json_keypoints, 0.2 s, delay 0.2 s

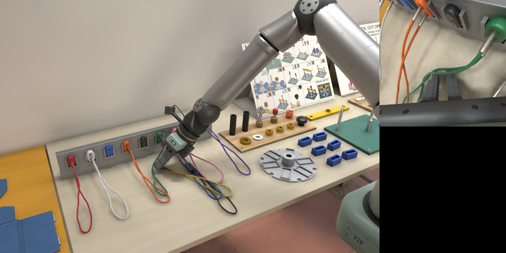R 375 -521 24, 58 -23 -78, -72 -59 -36, 12. Camera 663 232 606, -40 -77 -49, -89 46 0
{"arm": {"points": [305.9, -492.6, 117.5, 387.0, -511.0, 29.5, 363.7, -530.1, 18.0]}}

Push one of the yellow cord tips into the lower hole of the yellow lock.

{"arm": {"points": [308.4, -491.0, 116.4, 384.4, -512.9, 24.7, 360.3, -532.5, 15.2]}}
